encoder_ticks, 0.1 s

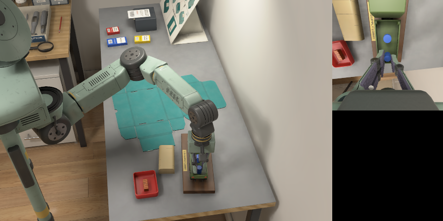R joints -13 104 84 98 75 94 32, 629 -311 93, 0 0 -100, 88 -47 0, 16. Torso joints 601. Base. Camera 145 -1025 1183, 33 64 -69, 88 -47 -2
1899,3228,3007,3167,2906,3112,2409,16,601,0,0,2048

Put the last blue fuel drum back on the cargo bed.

1899,3227,3007,3167,2906,3112,2409,12,601,0,0,2048
